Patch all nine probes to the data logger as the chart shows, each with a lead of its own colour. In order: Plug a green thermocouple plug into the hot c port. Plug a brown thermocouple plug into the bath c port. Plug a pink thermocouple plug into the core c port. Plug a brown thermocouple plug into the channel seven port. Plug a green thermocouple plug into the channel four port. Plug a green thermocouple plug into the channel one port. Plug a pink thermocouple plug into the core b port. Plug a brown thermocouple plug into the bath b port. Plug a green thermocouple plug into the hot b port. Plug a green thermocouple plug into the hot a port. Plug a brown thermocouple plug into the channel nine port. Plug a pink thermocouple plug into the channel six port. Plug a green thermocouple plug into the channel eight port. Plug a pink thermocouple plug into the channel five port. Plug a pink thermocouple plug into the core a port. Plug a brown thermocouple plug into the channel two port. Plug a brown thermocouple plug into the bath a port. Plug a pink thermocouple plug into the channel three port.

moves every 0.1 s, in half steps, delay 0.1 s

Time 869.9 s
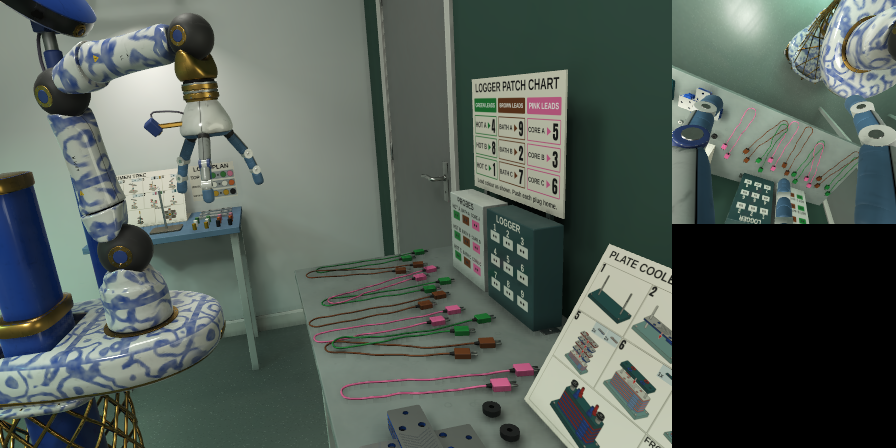C515 R438532461500600500494500600142t500418647i571541647m429541647e365484492

hold
B503504502
B510513506
B519524511
B527534516
B533542519
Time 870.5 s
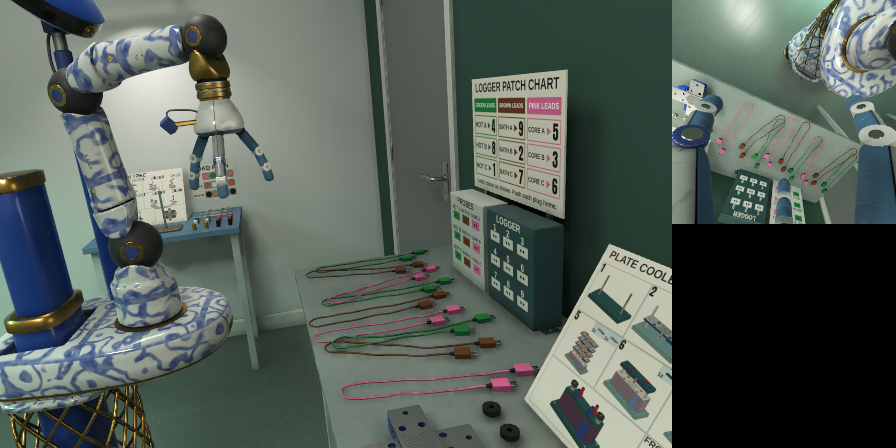C515 R446532473500600500490500600142t500418647i571541647m429541647e372484502

B535545520
B534544520
B530538518
B523529513
B514517508
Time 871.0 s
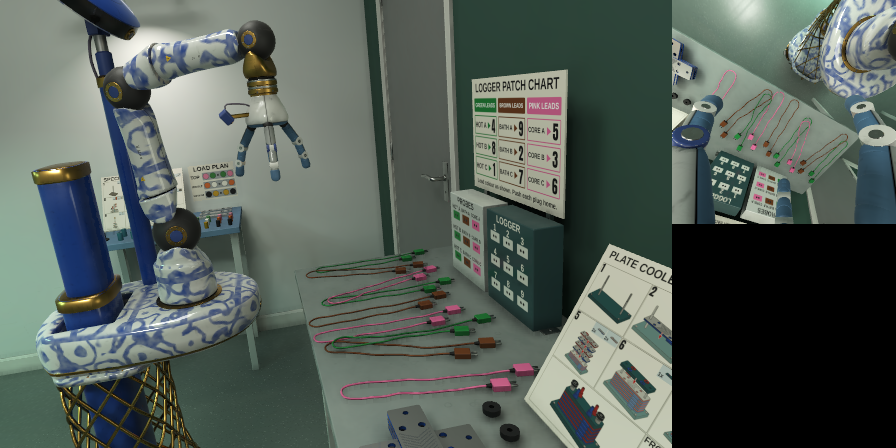C515 R461532500500600500484500599142t500418647i571541647m429541647e384484521

hold
hold
hold
hold
hold
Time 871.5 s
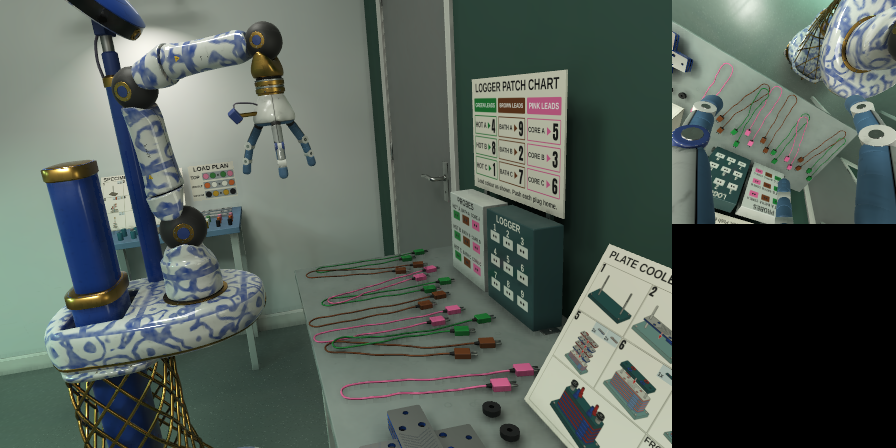C515 R463532504500600500483500599142t500418647i571541647m429541647e387484526

hold
hold
hold
R504504504t500505500i496498500m504498500
R508508508t500510500i491495500m509495500
Rt500512500i490494500m510494500
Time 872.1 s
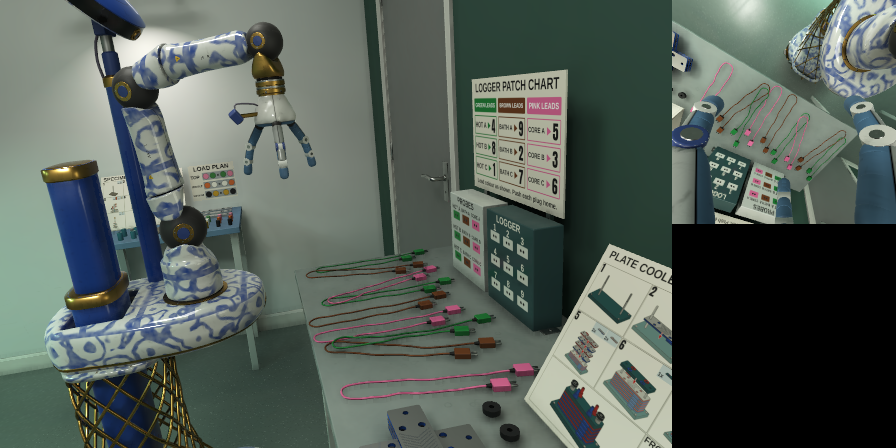C515 R464533504500600500484500599137t500423647i566538647m434538647e387484526

R502502502t500510500i491495500m509495500
Rt500507500i491495500m509495500
Rt500505500i491495500m509495500
Rt500505500i491495500m509495500
Rt500506500i491495500m509495500
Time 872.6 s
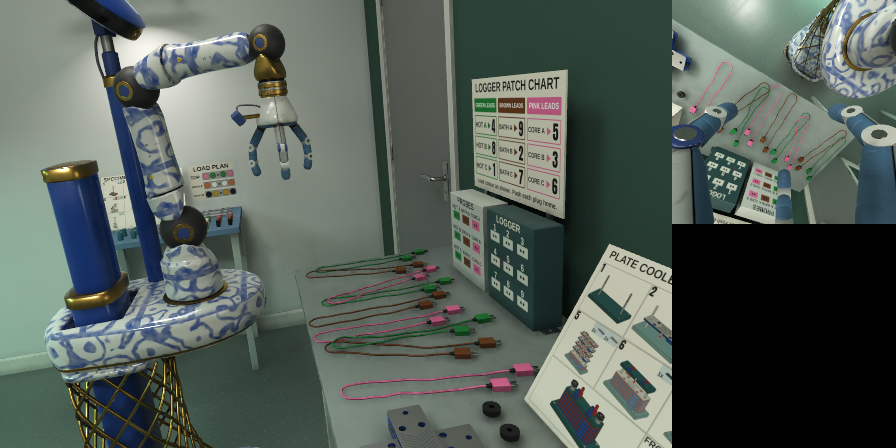C515 R464533504500600500483500599107t500436647i552530647m448530647e387484526

Rt500507500i491495500m509494500
R504500504500502500500t500508500i491494500m509494500
R512504508500506498500t500508500i490494500m510494500
R522510515500512494500t500508500i490494500m510494500
R535516523502518492500t500508500i489494500m511494500
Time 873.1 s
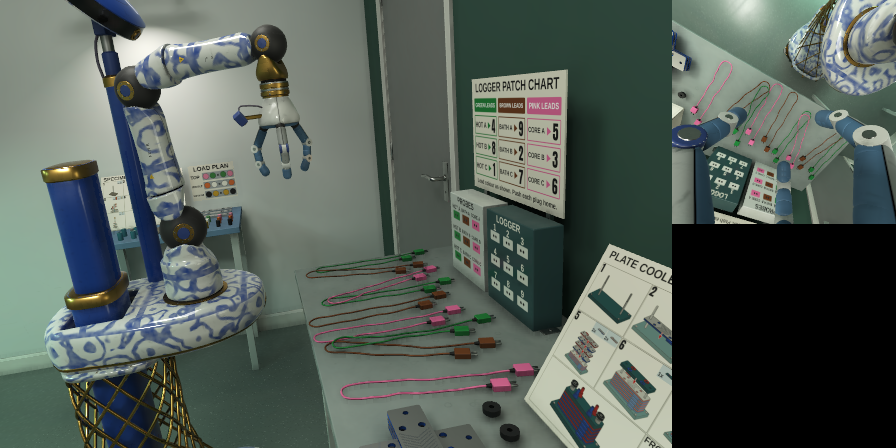C515 R467534506502600500488500599078t500448647i538522647m462522647e388484527

R545522533504524490500t500508500i489494500m511494500
R557528543506532488500t500511500i489494500m511494500e522498517
R565534550508540486500t500512499i495497499m506497499e526498519
R573542556512546484500t500513499i495497499m505497499e530498517
R580548564516552484500t500512500
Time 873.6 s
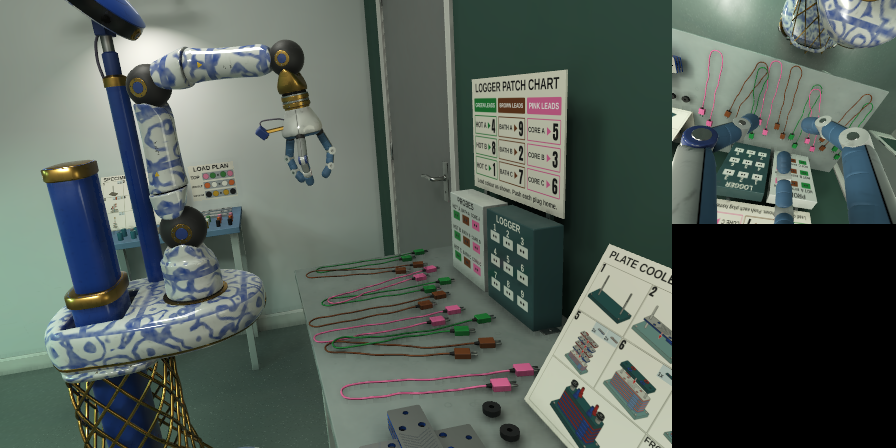C515 R483543518513599503519494598048t500464646i526515646m474515646e395484531

R582554572522560483500t500504499i491495497m509495497
R582560580530566483500t500501500i499499500m501500500
R582566584536572485500t500502500i499500500m501500500
R580568586542578489500t500511498i491495497m509495497
R576570586548586493500t500501500i502501501m498501501e548506503
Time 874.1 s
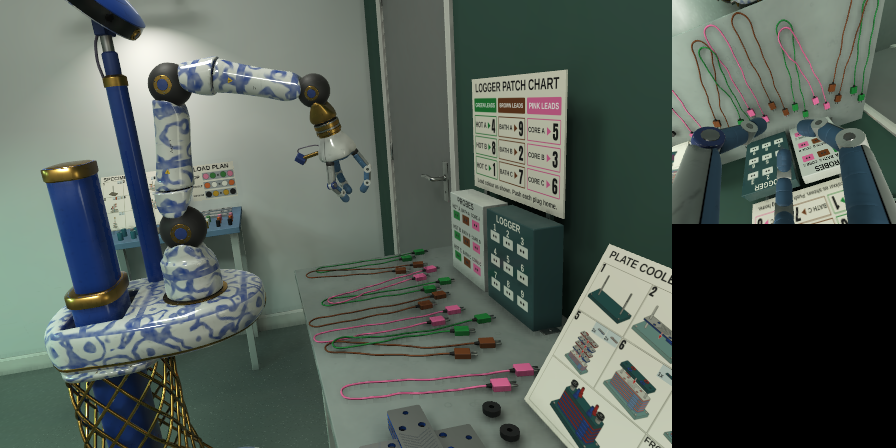C515 R505559539529594516570468564035t500472646i521512645m479512645e407484534

R570570582554590497500t500500501e548508493
R562568577560594501500e548510489
R556564575566596504500e546512487
R548560567570600508500e546514481
R539552557572602512500e543514477
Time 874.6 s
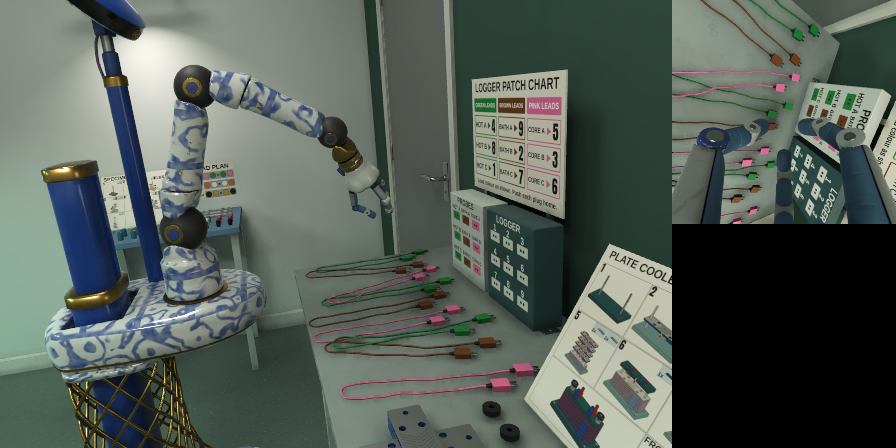C515 R522577560547583531587462468039t500472647i524514647m476514647e421487531

R533546547574602514500e541516471
R527540537574602516500e539518467
R519534526576600518500
R512526516576596518500
R506522506572592518500e529520453
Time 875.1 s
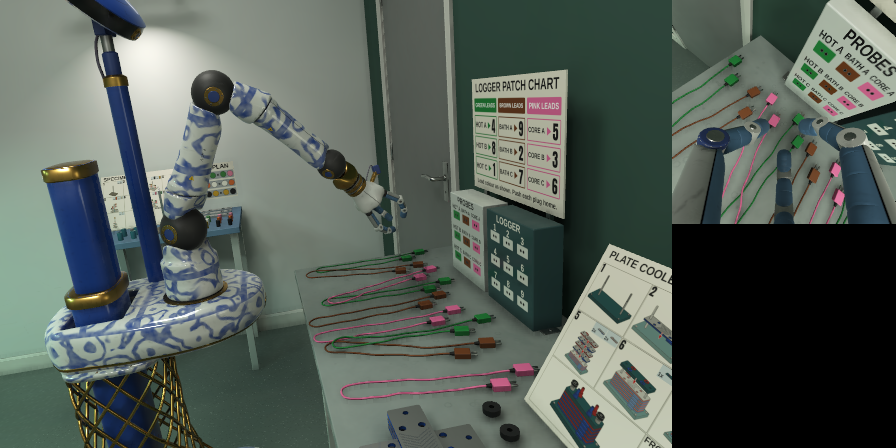C515 R528586569563571532531514406039t500472647i524514647m476514647e429491525

R500516498568588518500e525520455
R496512494564582514500e519518458
R492508486560576513500
R488506484556568511500
R488502484550562511500
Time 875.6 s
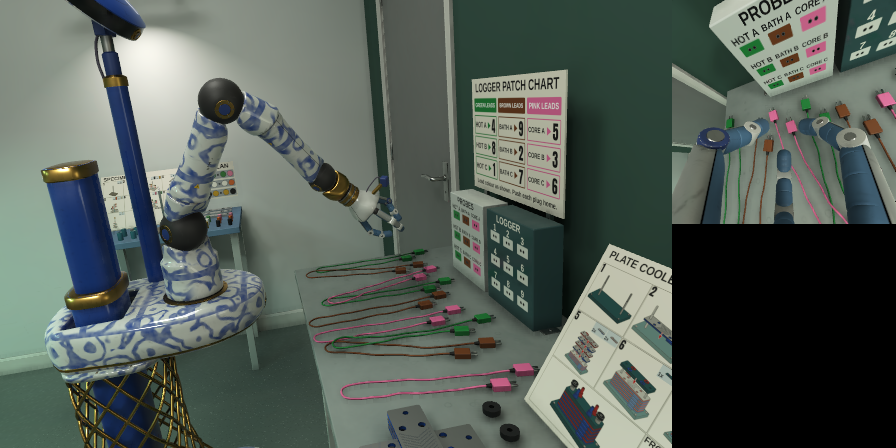C515 R528590566574564519456568442039t500472647i524514647m476514647e436497512

R488500482542554509500e507514470
R486500484536546507500e507514470
R488500484528538503500e505510476
R490498488522530503500e504508484
R494498492516520502500
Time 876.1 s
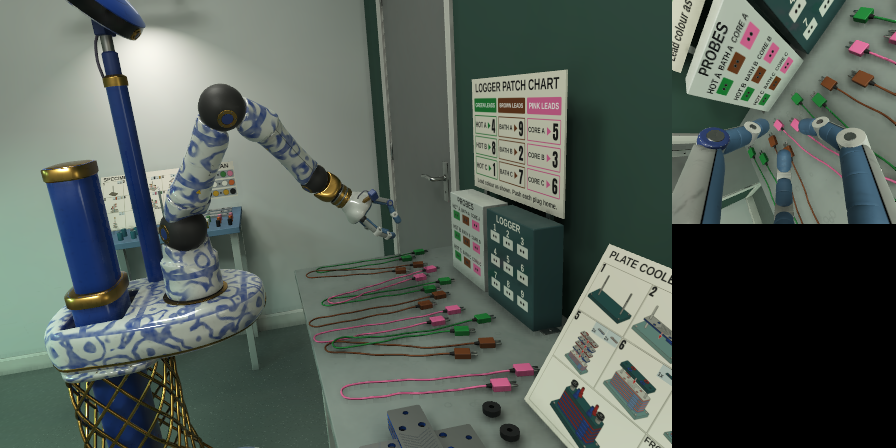C515 R525589562576564510437577485039t500472647i524514647m476514647e437499507

R496500494508510502500
R498500498502504500500
hold
hold
hold
R512514502
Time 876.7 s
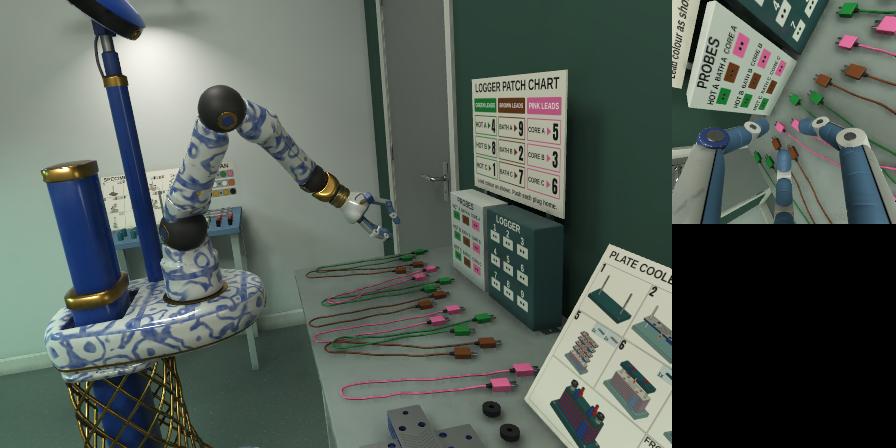C515 R524589561576564508436577494039t500472647i524514647m476514647e437500505

R526530503
R542552507
R552564507
R558574509
R560576509500500500500
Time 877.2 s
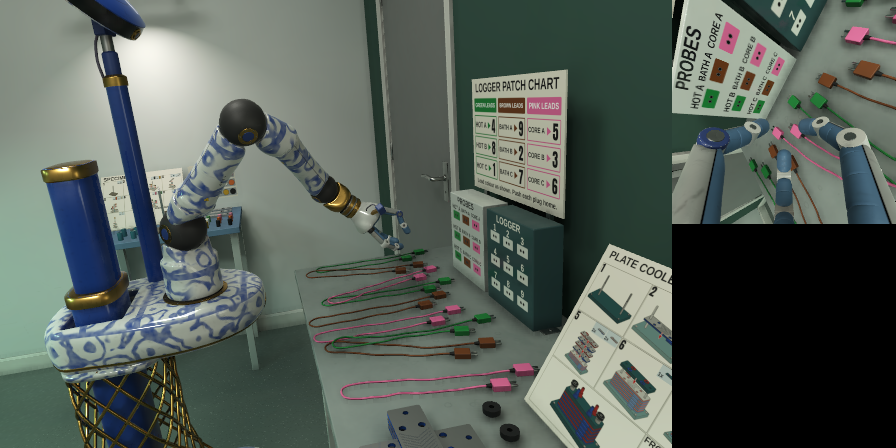C515 R534601562576564508436577493039t500472647i524514647m476514647e453514504

R560574509
R556568507
R542552505
R526534503
R512516502
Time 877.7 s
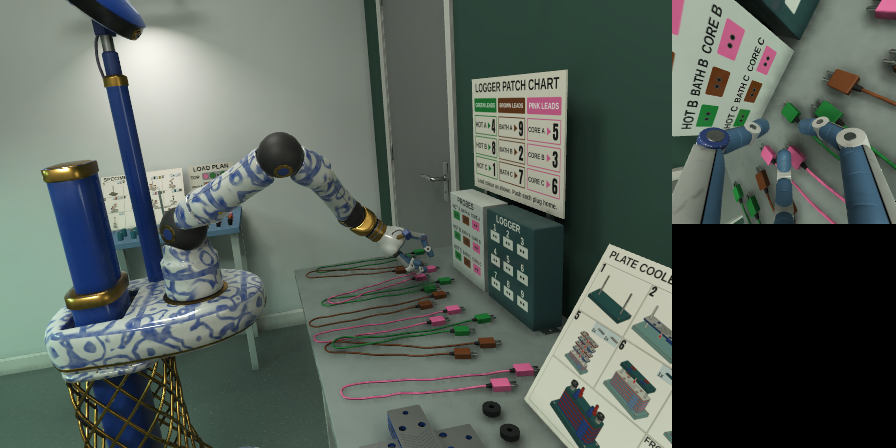C515 R548618564576565508436576494039t500472647i524514647m476514647e465529506

R506506500
R502500500
hold
hold
hold
R514506500500500504500
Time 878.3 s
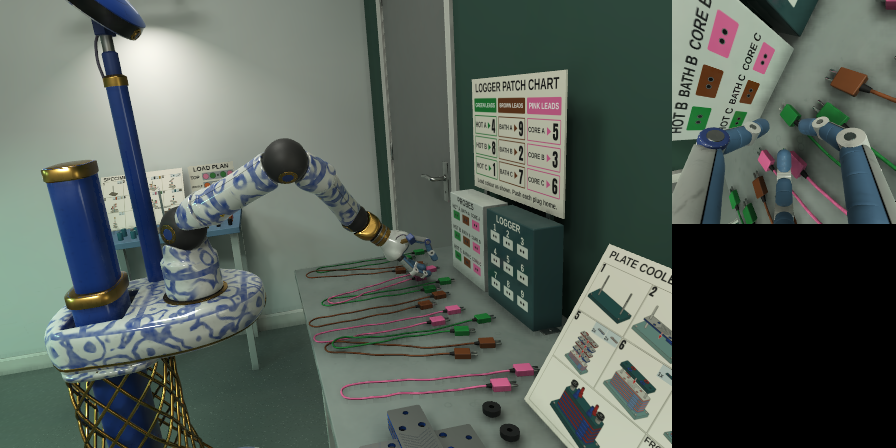C515 R549619565576564508436577494039t500472647i524514647m476514647e466530506

R530514501498502508500e512512514
R542520503498502512500
R546524501498504514500
R536524501500502510500
R520526502500502506500
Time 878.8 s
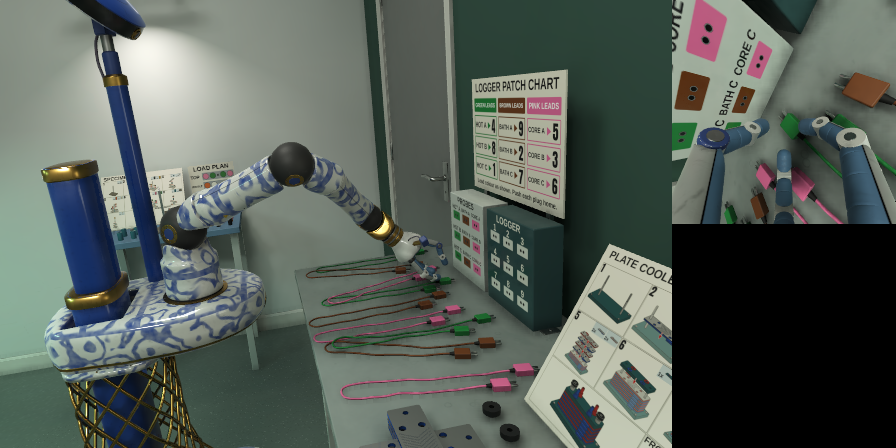C515 R558624565570571505429570494039t500472647i524514647m476514647e470534512

R510524500
R504520500
R500512500
Ri500502500
Ri500504500
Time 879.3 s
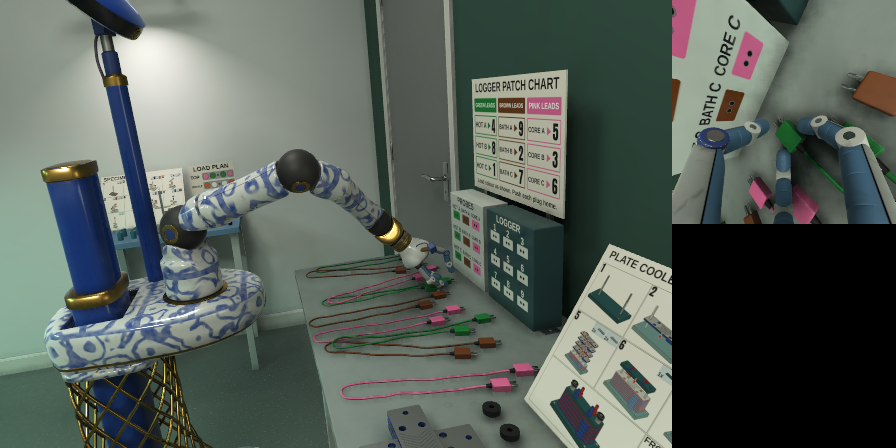C515 R560629565569572505428569495038t500472647i524511646m476513646e472537513

Rm499502501
Rt500504500i497502501m502501501
R502504498t500509500i492499501m507497501
R502506498t500513500i489497501m510495501
Rt500511500i488496500m511495500
Rt500503498i495499498m505499498
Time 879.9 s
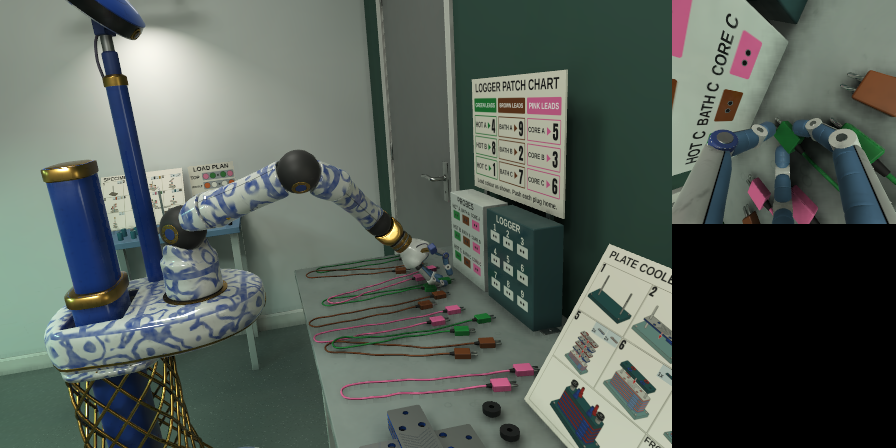C515 R560629565569572505428569495021t500484647i518508648m481508648e472538513

Rt500507495i486495492m514495492
Rt500513491i477490485m523490485
Rt500517489i472487480m529487480
Ri472489481
Rt500507496i471490481m529490481
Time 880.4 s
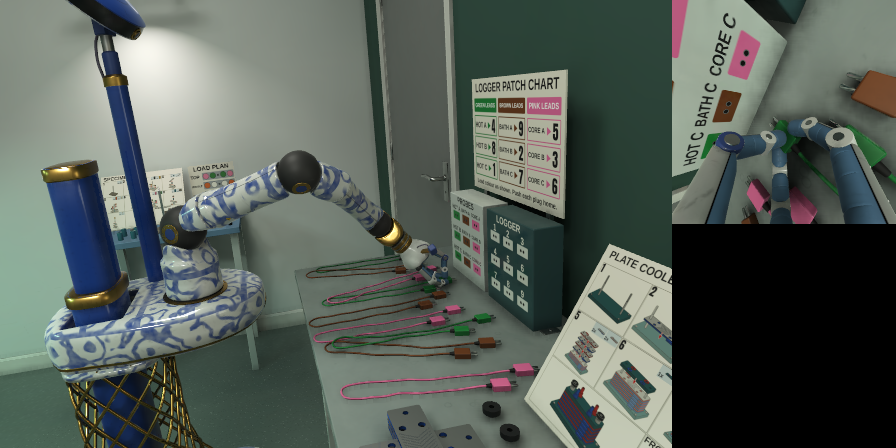C515 R560630565569572505428569495011t500495640i517504645m482504645e472538513

hold
Rt500505498
R500500500m530491481
Ri470491481
hold
Ri470491480
R498496500
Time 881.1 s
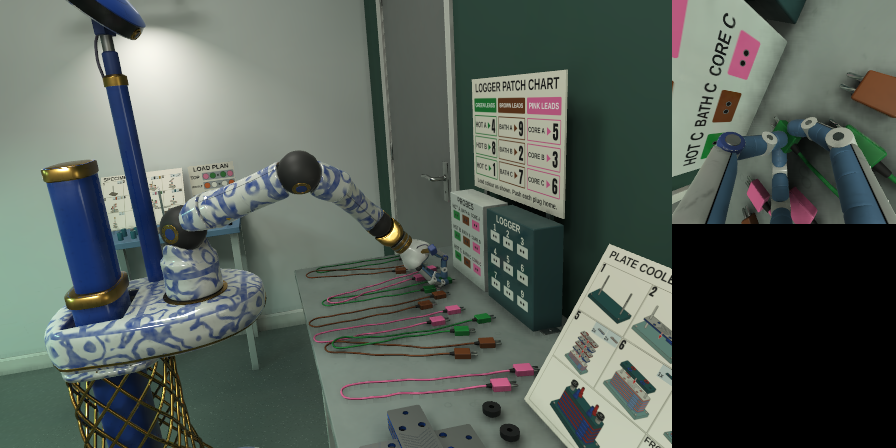C515 R560630565569572505428569495010t500496639i517503645m482504645e472538513

R498484502i470492480m531492480
R498468506500498498500t500504498
R499462528500494496500i469492480
R499464552500492492500
R504468570502490490500
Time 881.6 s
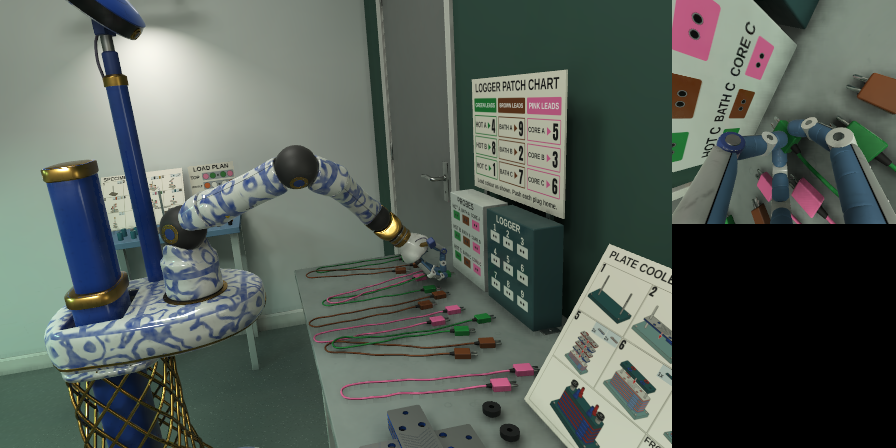C515 R560624567570571507429570494010t500496639i517504645m482504645e471535513

R508474574502490488500m531492480
R517488552502492492500
R521500528500496496500t500503499
R516504510500498498500m532493480
Ri468493479
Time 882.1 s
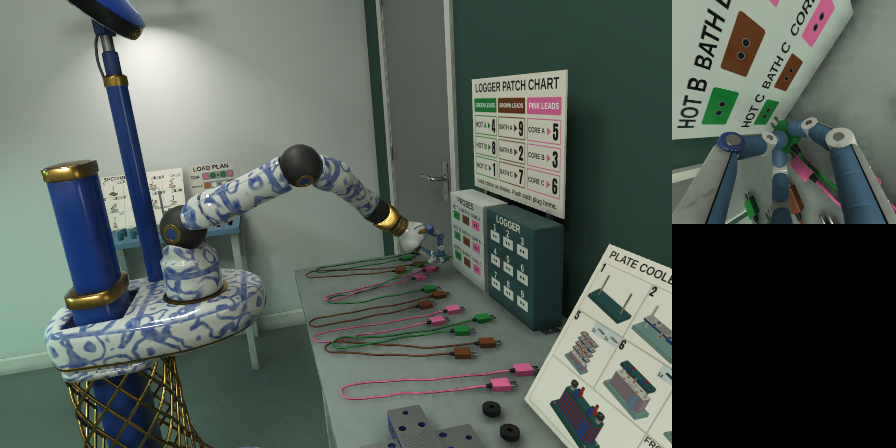C515 R563620582574566512435575489010t500496639i517504645m482504645e473536521

Rm532493479
Rt500502499
hold
hold
R504498500502502498500i467493478
R508498500502504496500t500501500
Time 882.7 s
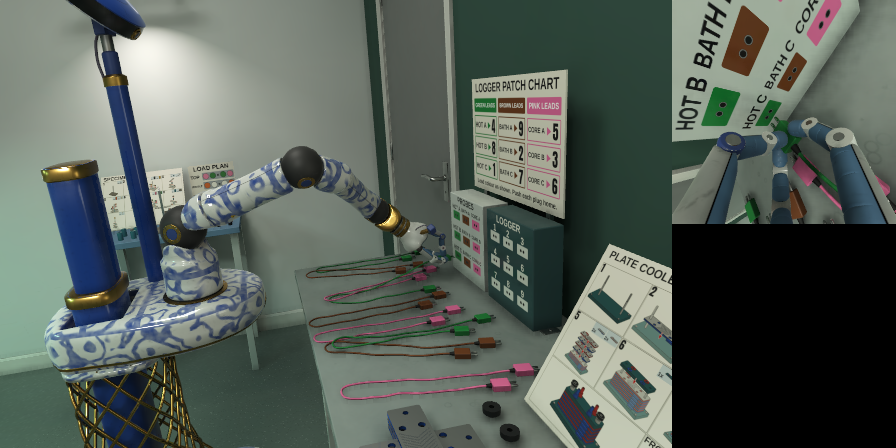C515 R564620582575565512436576489010t500496639i517504645m483504645e473537521

R510498500502504494500
R512498502i468493479m533493479
R512498502
R514500502t500501500
R514500502i467493478
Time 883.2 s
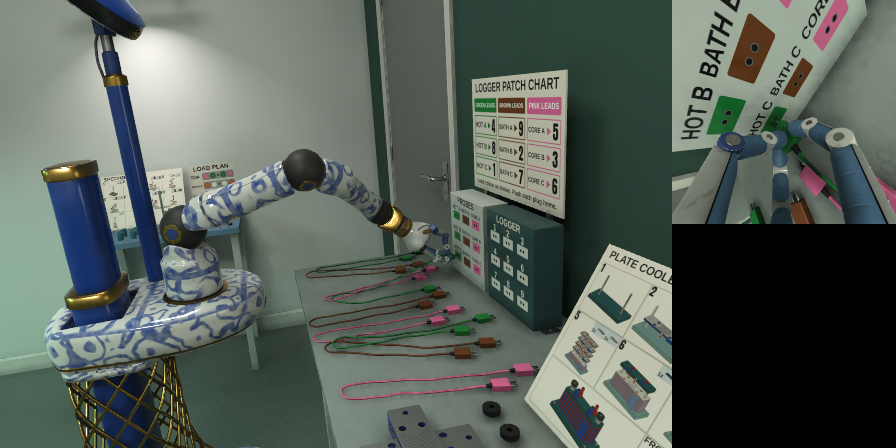C515 R567619582577563511438578492010t500496640i517504645m483504645e474538522

R516500504m532493479
R520500504500500498500t500500501i468494479
R520500504
R522500503t500499501
R524502503m532492480
